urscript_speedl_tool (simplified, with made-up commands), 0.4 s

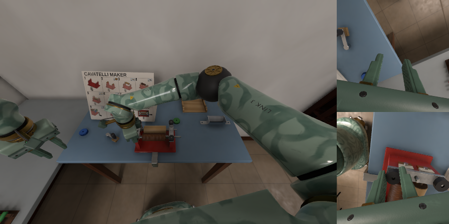R -157 467 259, 0 100 1, -42 -1 91, 24. L -405 395 167, 1 100 0, -66 1 -75, 36. Base. Camera 590, 0 74 67, 100 0 0

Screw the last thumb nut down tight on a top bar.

right: speedl(in_tool([-0.002, 0.002, 0.001, 0.01, -0.01, 1.99]), a=5)
right: rq_move(255)
left: speedl(in_tool([0.000, 0.000, 0.000, 0.00, 0.00, 0.00]), a=5)
left: rq_move(172)
set_base([0.000, 0.000, 0.000])
